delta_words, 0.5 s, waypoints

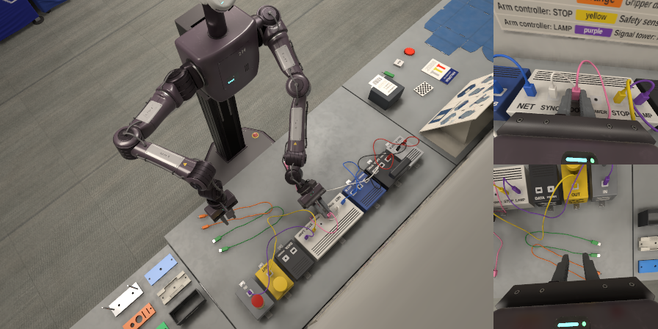R -193 1225 410, 16 97 -18, -74 0 -67, 26. L 190 1373 467, 61 39 -69, -74 0 -67, 15. Base. Camera 1438, -9 88 46, 99 10 0

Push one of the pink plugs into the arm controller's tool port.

R right 1 near 2 tipaway 0 L down 2 tipaway 1 tipleft 1 close 15 B500500500
